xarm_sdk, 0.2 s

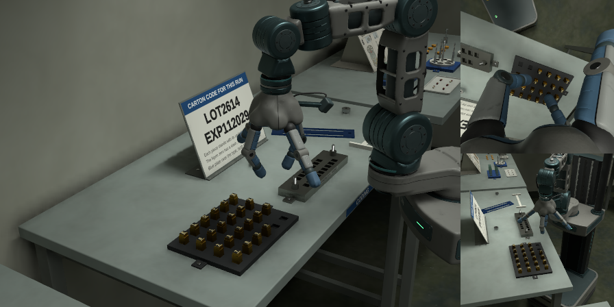R 509 114 1072, 0 0 -100, 90 43 0, 43, tips 0 -28 158, 124 0 138, 0 34 158, -124 0 138. Base. Camera 706 1186 1604, -9 -90 -42, -99 11 -3
arm.set_servo_cartesian([508.6, 114.2, 1072.1, 180.0, 0.0, 115.4])
arm.set_gripper_position(225)
arm.move_thumb(0.0, -27.7, 157.8)
arm.move_index(124.1, 0.0, 138.0)
arm.move_middle(0.0, 33.8, 158.0)
arm.move_ring(-124.1, 0.0, 138.0)
base.move(0.0, 0.0, 0.0)

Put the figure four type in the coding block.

arm.set_servo_cartesian([516.0, 111.4, 1060.0, 180.0, 0.0, 105.9])
arm.set_gripper_position(141)
arm.move_thumb(0.0, -22.7, 157.8)
arm.move_index(124.3, 0.0, 138.4)
arm.move_middle(0.0, 21.3, 158.0)
arm.move_ring(-124.3, 0.0, 138.4)
